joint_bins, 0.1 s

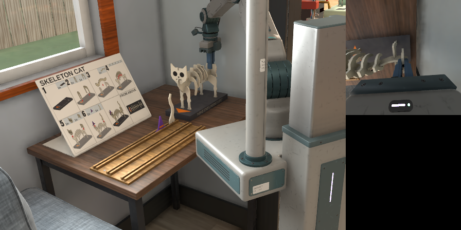R joints 17 47 13 73 -11 61 -33, 679 -100 919, 1 1 -100, 51 -86 0, 6. Torso joints 489. Base. Camera -898 685 1430, 86 -32 -39, -37 -93 -7

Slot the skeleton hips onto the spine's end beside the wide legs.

128 128 128 128 128 128 128 41 128 128 128 128
